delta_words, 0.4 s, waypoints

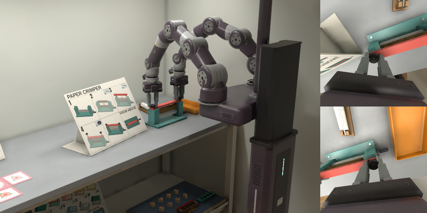R 106 657 2279, -1 100 -1, 77 1 64, 28. L -40 655 2130, 0 100 1, 96 0 28, 28. Base. Camera 777, 0 30 95, 100 0 0

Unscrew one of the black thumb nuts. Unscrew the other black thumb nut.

R right 1 cw 9 open 11 L left 1 cw 9 open 11 B500500500
